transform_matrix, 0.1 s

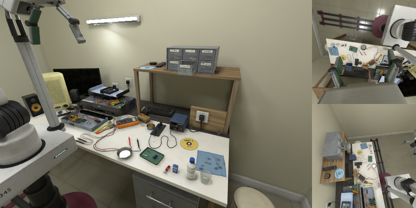R 387 97 643, 1 -1 -100, -95 -30 -1, 126. Camera 841 -200 664, -39 81 -43, 91 42 -2
matrix: 0.299 -0.954 0.011 0.387 -0.954 -0.299 -0.006 0.097 0.009 -0.009 -1.000 0.643; gripper: 0.126

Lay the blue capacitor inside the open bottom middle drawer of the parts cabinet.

matrix: 0.299 -0.954 0.012 0.387 -0.954 -0.299 -0.006 0.097 0.009 -0.009 -1.000 0.627
